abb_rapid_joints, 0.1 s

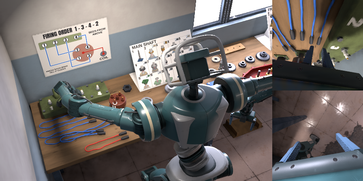R joints 48 101 -114 124 -135 35 -90, 137 -431 695, 0 0 -100, -70 -71 0, 110. L joints 90 51 -120 51 -38 67 -109, 553 402 833, 10 -49 -87, 99 0 11, 25. Torso joints 361. Base. Camera -785 543 2211, 67 -24 -70, -37 -93 -3
T_ROB_R: MoveAbsJ [48.2,100.8,-114.4,124.4,-134.8,35.4,-89.8], vmax, fine, tool0;
T_ROB_R: g_MoveTo 110.0;
T_ROB_L: MoveAbsJ [89.7,51.4,-120.0,50.7,-37.6,66.9,-109.4], vmax, fine, tool0;
T_ROB_L: g_MoveTo 25.5;
Set_torso [360.6];
Set_base [0.0,0.0,0.0];

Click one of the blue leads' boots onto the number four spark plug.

T_ROB_L: MoveAbsJ [88.7,51.0,-119.4,49.8,-36.8,67.1,-110.1], vmax, fine, tool0;
